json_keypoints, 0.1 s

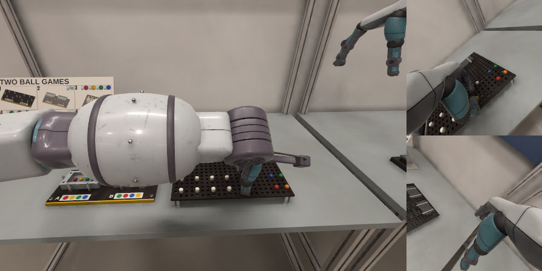R 603 -676 1138, 0 0 -100, 100 0 0, 119, tips 21 -14 152, 30 130 154, 6 130 155. L 570 -293 857, 1 -2 -100, -82 57 -2, 5, tips 24 -40 134, 27 -76 135, 8 -54 93. Base. Head -23 31. Camera 263 -35 1244, 79 -34 -52, -39 -92 0
{"right": {"points": [602.9, -675.6, 1257.7, 533.3, -675.6, 1137.7, 672.3, -675.7, 1137.6], "thumb": [21.3, -13.6, 151.9], "index": [29.9, 129.6, 153.6], "middle": [5.8, 130.2, 154.5]}, "left": {"points": [568.5, -291.3, 977.1, 559.9, -286.2, 856.9, 580.5, -300.3, 857.4], "thumb": [24.5, -39.7, 133.6], "index": [26.8, -76.0, 135.3], "middle": [8.4, -54.3, 93.1]}, "base": [0.0, 0.0, 0.000], "head": [-0.405, 0.544]}

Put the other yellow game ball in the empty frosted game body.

{"right": {"points": [602.4, -675.9, 1257.9, 532.9, -675.9, 1137.9, 671.9, -675.9, 1137.9], "thumb": [21.2, -13.5, 151.9]}, "left": {"points": [568.5, -291.0, 971.1, 559.9, -286.3, 850.8, 580.5, -300.4, 851.4], "thumb": [24.4, -39.9, 133.2], "index": [26.9, -76.4, 135.8], "middle": [8.4, -54.3, 93.3]}}
